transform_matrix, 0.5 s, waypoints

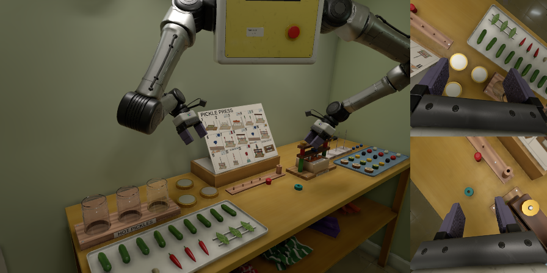R 207 -315 208, -1 58 -81, 100 2 0, 53. L 93 214 279, -35 -50 -79, -83 55 2, 94. Base. Camera -874 232 594, 95 -5 -31, -5 -100 0
right matrix: -0.013 1.000 -0.010 0.207 0.813 0.016 0.582 -0.315 0.582 -0.001 -0.813 0.208; gripper: 0.053
left matrix: -0.423 -0.835 -0.352 0.093 -0.665 0.550 -0.505 0.214 0.615 0.021 -0.788 0.279; gripper: 0.094
base: 0.000 0.000 0.000

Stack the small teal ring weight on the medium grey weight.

right matrix: -0.015 1.000 -0.007 0.155 0.866 0.017 0.499 -0.266 0.499 0.002 -0.866 0.048
left matrix: -0.423 -0.835 -0.352 0.093 -0.665 0.550 -0.505 0.214 0.615 0.020 -0.788 0.279
